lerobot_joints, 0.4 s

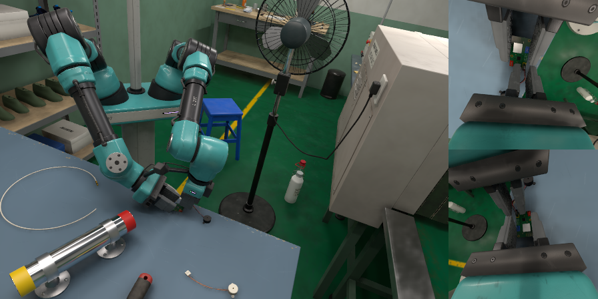R joints 2 58 81 80 31 49, 754 -82 23, 51 70 -50, 81 -59 0, 29. L joints -19 74 47 -5 69 -104, 772 -40 29, -15 -20 -97, -79 61 -1, 14. Camera 1316 -299 630, -70 45 -55, 46 88 14
{"right_j1.pos": 2.0, "right_j2.pos": 57.9, "right_j3.pos": 81.3, "right_j4.pos": 79.8, "right_j5.pos": 30.6, "right_j6.pos": 49.5, "right_grip.pos": 31, "left_j1.pos": -19.4, "left_j2.pos": 74.5, "left_j3.pos": 47.4, "left_j4.pos": -5.2, "left_j5.pos": 68.9, "left_j6.pos": -104.5, "left_grip.pos": 15}

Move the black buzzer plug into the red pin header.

{"right_j1.pos": 2.0, "right_j2.pos": 57.9, "right_j3.pos": 81.3, "right_j4.pos": 79.8, "right_j5.pos": 30.6, "right_j6.pos": 49.5, "right_grip.pos": 0, "left_j1.pos": -19.2, "left_j2.pos": 75.0, "left_j3.pos": 47.4, "left_j4.pos": -5.3, "left_j5.pos": 68.3, "left_j6.pos": -104.5, "left_grip.pos": 14}
